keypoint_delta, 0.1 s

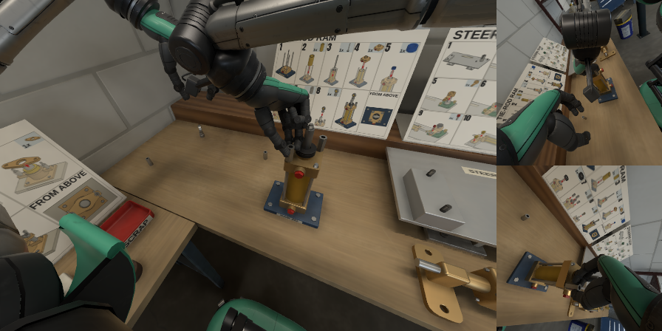R 66 210 256, 33 86 -38, 67 7 74, 9, tips 15 35 124, 24 59 125, 6 59 125, -9 41 58, -21 40 52. L -118 134 362, 1 100 0, -100 1 6, 40, tips 15 -20 125, 23 -74 125, 6 -75 126, -10 -41 66, -22 -39 60. Base. Head 24 36. Camera 1256, -5 71 71, 100 7 0

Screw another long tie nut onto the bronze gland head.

R489501487525499516517499532t500499499i500501499m500500500r500500500l500500501 L500500500496500500505500499t500500500i500500501r500500500l500499500 B500500500
